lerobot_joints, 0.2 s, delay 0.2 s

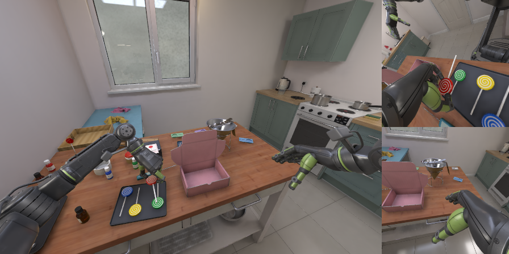R joints 53 79 -34 120 86 -65 54, 448 -272 193, 4 50 -87, 100 -8 0, 96, tips 15 -12 123, 21 106 124, 4 106 125, -13 107 122, -28 104 102. L joints 66 41 -53 82 104 -95 -69, 477 186 71, 0 0 -100, 31 95 0, 25, tips 17 -19 107, 16 -74 107, 6 -45 62, -10 -41 56, -22 -41 51. Torso joints 318. Base. Camera 113 6 520, 88 6 -47, 7 -100 0
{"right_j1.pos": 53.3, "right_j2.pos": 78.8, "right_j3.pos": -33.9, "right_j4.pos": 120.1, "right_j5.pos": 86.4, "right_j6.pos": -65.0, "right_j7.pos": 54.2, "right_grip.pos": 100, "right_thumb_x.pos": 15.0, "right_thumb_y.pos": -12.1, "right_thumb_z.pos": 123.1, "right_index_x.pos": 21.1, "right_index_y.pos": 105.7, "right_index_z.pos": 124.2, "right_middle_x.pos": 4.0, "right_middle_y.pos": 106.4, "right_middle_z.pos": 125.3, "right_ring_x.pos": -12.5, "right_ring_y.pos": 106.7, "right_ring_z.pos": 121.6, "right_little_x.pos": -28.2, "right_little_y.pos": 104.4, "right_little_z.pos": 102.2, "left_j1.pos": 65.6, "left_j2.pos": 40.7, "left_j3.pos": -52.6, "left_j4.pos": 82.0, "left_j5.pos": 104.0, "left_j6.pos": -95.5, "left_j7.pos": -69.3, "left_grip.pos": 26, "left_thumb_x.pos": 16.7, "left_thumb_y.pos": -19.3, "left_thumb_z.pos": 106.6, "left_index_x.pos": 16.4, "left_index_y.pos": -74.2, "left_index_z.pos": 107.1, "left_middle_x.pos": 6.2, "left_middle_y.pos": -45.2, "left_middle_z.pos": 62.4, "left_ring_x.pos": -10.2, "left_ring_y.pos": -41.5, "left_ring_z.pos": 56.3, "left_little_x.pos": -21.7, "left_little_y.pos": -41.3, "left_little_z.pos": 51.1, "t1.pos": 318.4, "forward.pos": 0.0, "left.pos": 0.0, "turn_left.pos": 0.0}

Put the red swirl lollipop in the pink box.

{"right_j1.pos": 53.5, "right_j2.pos": 78.7, "right_j3.pos": -33.9, "right_j4.pos": 120.0, "right_j5.pos": 86.5, "right_j6.pos": -65.3, "right_j7.pos": 54.2, "right_grip.pos": 100, "right_thumb_x.pos": 14.9, "right_thumb_y.pos": -12.0, "right_thumb_z.pos": 123.1, "right_index_x.pos": 21.1, "right_index_y.pos": 105.6, "right_index_z.pos": 124.3, "right_middle_x.pos": 3.9, "right_middle_y.pos": 106.3, "right_middle_z.pos": 125.3, "right_ring_x.pos": -12.6, "right_ring_y.pos": 106.7, "right_ring_z.pos": 121.6, "right_little_x.pos": -28.2, "right_little_y.pos": 104.3, "right_little_z.pos": 102.2, "left_j1.pos": 66.7, "left_j2.pos": 41.3, "left_j3.pos": -53.5, "left_j4.pos": 95.9, "left_j5.pos": 99.3, "left_j6.pos": -83.8, "left_j7.pos": -41.6, "left_grip.pos": 10, "left_thumb_x.pos": 17.0, "left_thumb_y.pos": -28.3, "left_thumb_z.pos": 104.6, "left_index_x.pos": 17.4, "left_index_y.pos": -64.6, "left_index_z.pos": 104.3, "left_middle_x.pos": 6.1, "left_middle_y.pos": -45.2, "left_middle_z.pos": 62.4, "left_ring_x.pos": -10.2, "left_ring_y.pos": -42.5, "left_ring_z.pos": 55.8, "left_little_x.pos": -21.3, "left_little_y.pos": -41.2, "left_little_z.pos": 50.9, "t1.pos": 317.3, "forward.pos": 0.0, "left.pos": 0.0, "turn_left.pos": 0.0}
